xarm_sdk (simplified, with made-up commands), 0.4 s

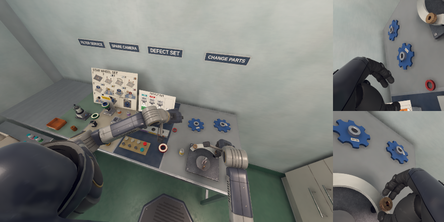R 448 -169 953, 1 0 -100, 98 -17 1, 29, tips 15 25 124, 24 68 125, 6 69 125, -10 41 58, -22 41 53. L 511 117 1054, 51 25 -82, -44 90 0, 35, tips 15 -22 125, 24 -72 125, 7 -72 125, -10 -40 66, -21 -39 60. Base. Camera 108 25 1575, 65 21 -73, 31 -95 0
right.set_servo_cartesian([447.7, -168.7, 953.5, 179.6, -0.4, 80.1])
right.set_gripper_position(255)
right.move_thumb(14.5, 24.7, 124.2)
right.move_index(24.0, 68.5, 124.8)
right.move_middle(6.1, 68.6, 125.3)
right.move_ring(-9.8, 41.3, 57.9)
right.move_little(-21.9, 40.7, 52.8)
left.set_servo_cartesian([511.0, 117.1, 1053.6, -179.9, 34.4, -154.0])
left.set_gripper_position(309)
left.move_thumb(15.4, -21.9, 124.6)
left.move_index(24.1, -71.7, 125.0)
left.move_middle(6.6, -71.8, 125.2)
left.move_ring(-10.0, -40.0, 66.0)
left.move_little(-21.1, -39.4, 59.7)
base.move(0.0, 0.0, 0.0)

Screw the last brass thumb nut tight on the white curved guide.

right.set_servo_cartesian([448.9, -169.0, 952.9, 179.4, 0.0, 125.0])
right.set_gripper_position(278)
right.move_thumb(14.6, 24.1, 124.3)
right.move_index(24.0, 68.9, 124.8)
right.move_middle(6.1, 70.6, 125.3)
right.move_ring(-9.8, 40.4, 63.9)
right.move_little(-21.7, 40.0, 58.0)
left.set_servo_cartesian([512.0, 117.6, 1053.1, -180.0, 34.4, -154.0])
left.move_thumb(15.3, -22.0, 124.6)
left.move_middle(6.6, -71.9, 125.2)
left.move_ring(-10.1, -39.5, 65.2)
left.move_little(-20.8, -39.4, 59.9)
base.move(0.0, 0.1, 0.0)
